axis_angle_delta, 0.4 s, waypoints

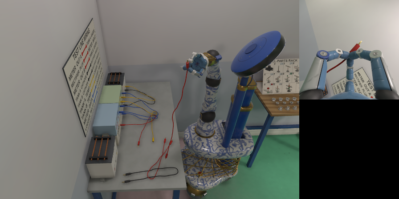R 322 396 676, 62 75 21, 60 -63 49, 0, tips 0 -7 133, 7 4 130, -6 6 134. Base. Camera 474 1165 1134, 1 -78 -63, -100 1 -3

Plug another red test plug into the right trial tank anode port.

position: 0.0 0.0 0.0; thumb: 0.0 0.8 -0.6; index: -0.7 -0.4 -0.5; middle: 1.1 -0.9 -1.0
base: 0.0 0.0 0.0
